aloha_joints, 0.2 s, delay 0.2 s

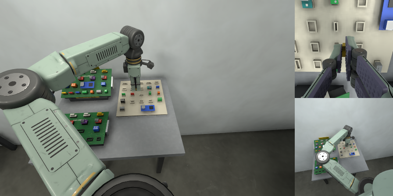R joints -39 105 86 98 75 91 43, 733 -100 86, 1 0 -100, -98 21 -1, 4. Torso joints 618. Base. Camera 233 -22 529, 67 -18 -72, -26 -96 0
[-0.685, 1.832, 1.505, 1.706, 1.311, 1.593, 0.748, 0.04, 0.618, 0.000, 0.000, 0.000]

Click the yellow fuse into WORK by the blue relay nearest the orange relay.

[-0.979, 1.828, 1.436, 1.883, 1.287, 1.613, 0.852, 0.00, 0.618, 0.000, 0.000, 0.000]
